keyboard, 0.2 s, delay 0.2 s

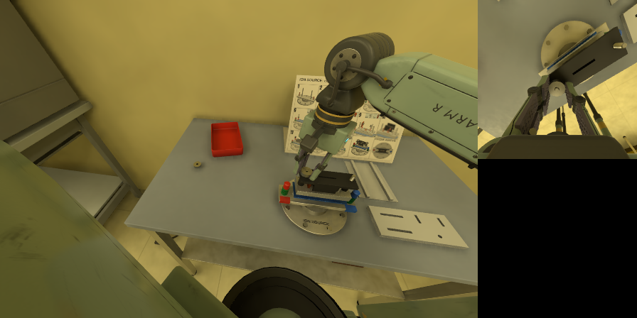R 177 317 280, -1 100 0, 69 1 -72, 27. Base. Head 33 45. Camera 1330, 0 71 71, 100 0 0

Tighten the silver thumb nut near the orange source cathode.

> e22 x5
